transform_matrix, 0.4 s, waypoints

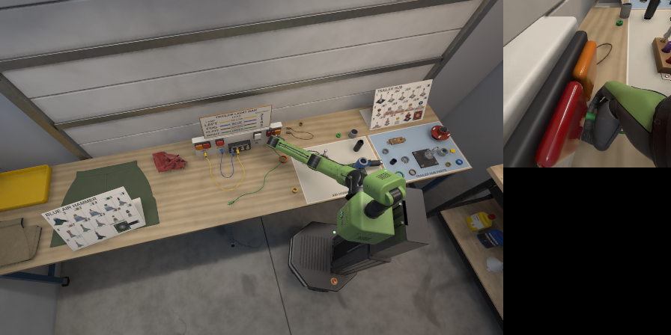R 514 -593 35, 50 -37 -79, -86 -34 -39, 4, tips 14 34 105, 18 60 108, 6 46 63, -10 44 56. Base. Camera 502 430 1600, 7 -46 -89, -99 -15 0
matrix: 0.127 -0.857 0.499 0.514 -0.866 -0.341 -0.366 -0.593 0.484 -0.385 -0.786 0.035; gripper: 0.004; thumb: 0.014 0.034 0.105; index: 0.018 0.060 0.108; middle: 0.006 0.046 0.063; ring: -0.010 0.044 0.056
base: 0.000 0.000 0.000

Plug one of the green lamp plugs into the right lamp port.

matrix: 0.128 -0.858 0.498 0.515 -0.868 -0.340 -0.363 -0.595 0.480 -0.386 -0.788 0.033; gripper: 0.018; thumb: 0.016 0.023 0.106; index: 0.017 0.069 0.108; middle: 0.006 0.044 0.070; ring: -0.010 0.041 0.062
